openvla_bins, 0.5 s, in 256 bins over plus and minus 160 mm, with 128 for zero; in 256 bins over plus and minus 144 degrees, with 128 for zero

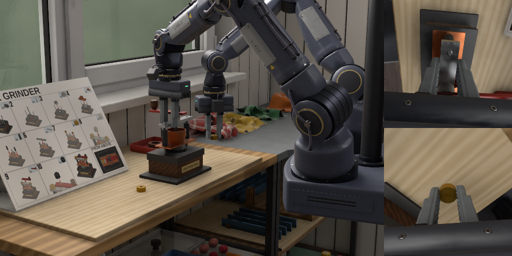R 67 20 1882, 0 98 22, 96 -6 27, 22. L -63 -15 1698, -1 98 21, -83 -13 54, 21. Base. Camera 520, 0 -98 -22

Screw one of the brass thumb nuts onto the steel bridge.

131 56 116 128 117 125 0 128 130 128 128 128 128 1 128 128 128
